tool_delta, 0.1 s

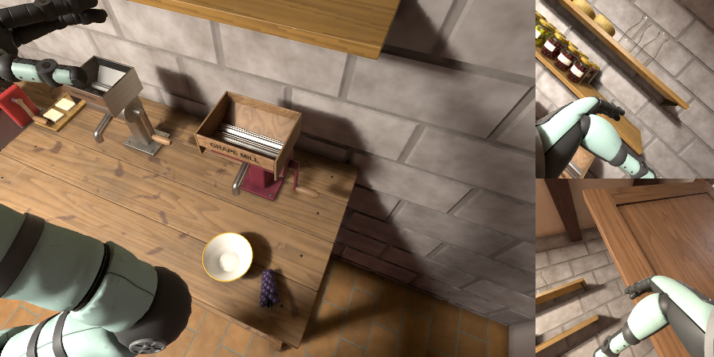R -36 277 -187, -17 5 98, 89 -42 17, 81, tips 13 -10 103, 18 89 104, 3 90 105. L -152 143 229, 98 1 21, 21 -1 -98, 81, tips 13 10 103, 18 -89 104, 3 -89 105. Camera 908, -1 84 55, 100 2 0

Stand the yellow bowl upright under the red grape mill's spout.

R500500500 Lt500499500
